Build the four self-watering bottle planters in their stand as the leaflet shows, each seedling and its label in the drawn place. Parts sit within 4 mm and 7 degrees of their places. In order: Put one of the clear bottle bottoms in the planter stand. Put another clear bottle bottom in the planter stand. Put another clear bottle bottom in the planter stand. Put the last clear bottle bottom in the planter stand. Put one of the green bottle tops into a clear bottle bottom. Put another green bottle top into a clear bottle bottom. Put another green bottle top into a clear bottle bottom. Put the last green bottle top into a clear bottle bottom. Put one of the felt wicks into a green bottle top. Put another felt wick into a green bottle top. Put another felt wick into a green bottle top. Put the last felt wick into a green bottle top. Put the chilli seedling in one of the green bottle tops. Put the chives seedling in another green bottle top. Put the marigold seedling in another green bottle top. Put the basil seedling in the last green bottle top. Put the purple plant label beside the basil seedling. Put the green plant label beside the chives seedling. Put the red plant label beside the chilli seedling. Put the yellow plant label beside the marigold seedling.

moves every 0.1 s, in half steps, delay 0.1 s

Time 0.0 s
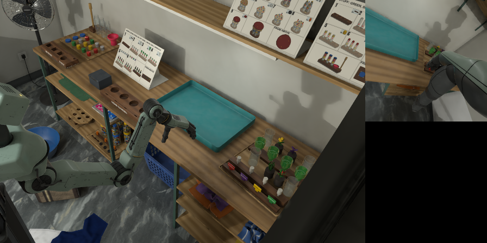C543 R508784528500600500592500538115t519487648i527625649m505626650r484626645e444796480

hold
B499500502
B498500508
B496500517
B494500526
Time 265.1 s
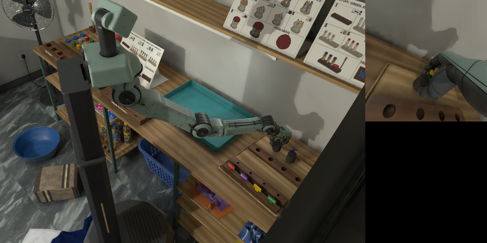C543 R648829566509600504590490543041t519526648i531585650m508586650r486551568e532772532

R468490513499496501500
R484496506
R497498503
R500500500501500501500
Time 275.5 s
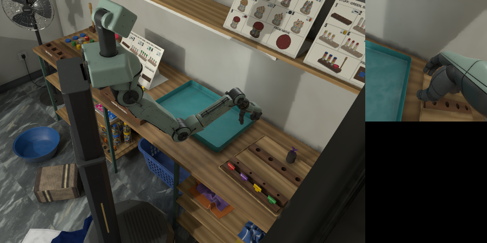C543 R615815592501600501592499540061t520516649i531596650m508596649r487548579e515786543

R548492469499508499500
R525494485500504497500
R506498497
hold
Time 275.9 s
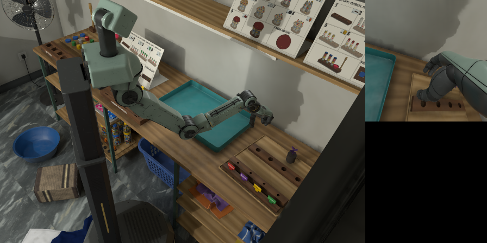C543 R624814586501600501594498535061t520516649i531596650m508596649r487548579e519783542

hold
hold
R500498500
hold
Re504508502
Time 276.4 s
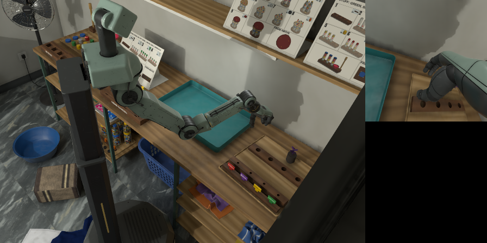C543 R624814586502600501594498535061t520516649i531596650m508596649r487548579e519783542

Re506514503
Re506516503
Re507516505
Re508518503
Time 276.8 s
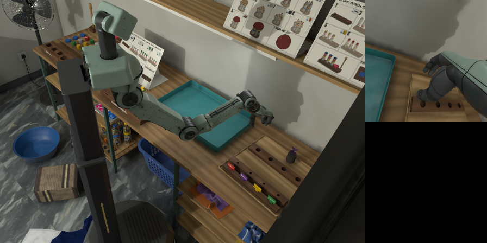C543 R624814586502600501594498535061t520516649i531596650m508596649r487548579e520785543

Re508520503
R500498500e510522505
Re513524505
Re513524505
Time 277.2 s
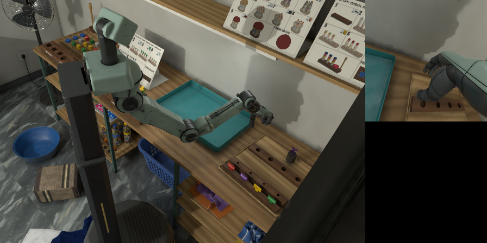C543 R624814586502600501594498535061t520516649i531596650m508596649r487548579e522792544

Re513524505
Re513524505
Re514524506
Re514524506
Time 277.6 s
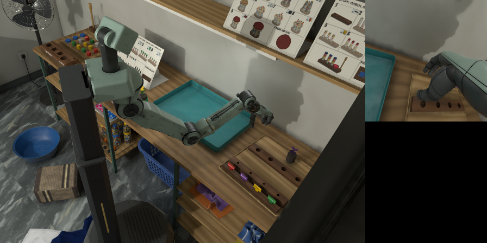C543 R624814586502600501594498535061t520516649i531596650m508596649r487548579e524796544

Re514524506
Re514522506
Re514522506
Re514522506
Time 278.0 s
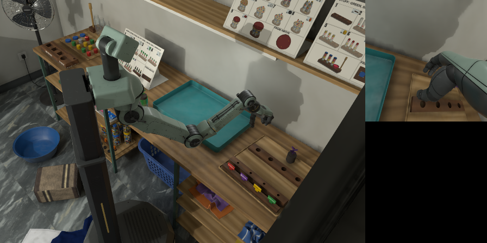C543 R624813586502600501594498535061t520516649i531596650m508596649r487548579e528803546

Re514520506
Re514518506
Re514518506
R500500500e514518506
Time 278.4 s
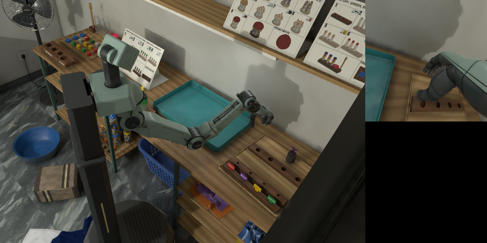C543 R624813586502600501594498535061t520516649i531596650m508596649r487548579e531807547

Re514518506
Re514518506
Re513516505
Re510512505
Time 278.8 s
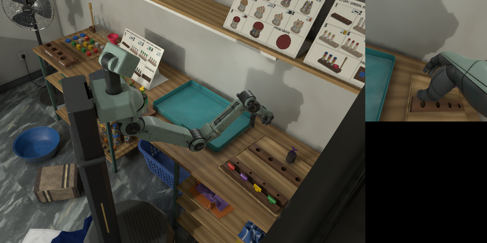C543 R624814586502600501594498535061t520516649i531596650m508596649r487548579e533810548

R500500500
Re504506502
R500502500
hold
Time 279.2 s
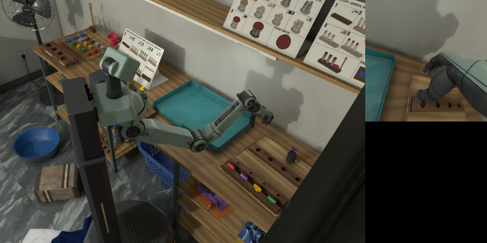C543 R624814586502600501594498535061t520516649i531596650m508596649r487548579e535813548

hold
hold
R520498484500504500500
R544494465499508501500
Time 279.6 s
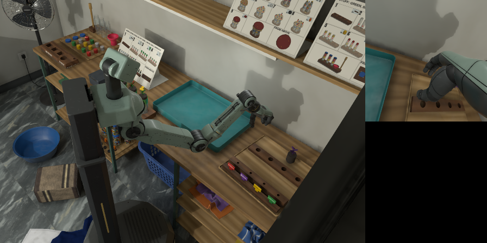C543 R626813585502600501594498534061t520516649i531596650m508596649r487548579e535812548

R561492449499512501500
R573490441500514500500
R576490435500514500500
R576492432500512500500
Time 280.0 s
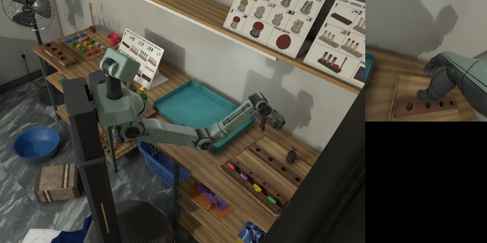C543 R641811573500600500597500525061t520516649i531596650m508596649r487548579e543801542

R576498432501512499500
R573502432500514497500
R568506438499512499500
R560508444499510499500
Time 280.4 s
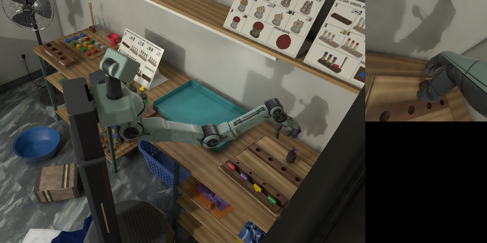C543 R657812558499600500599501516061t520516649i531596650m508596649r487548579e550787535

R554508450500510497500
R546510458500510497500
R529506473
R513502491
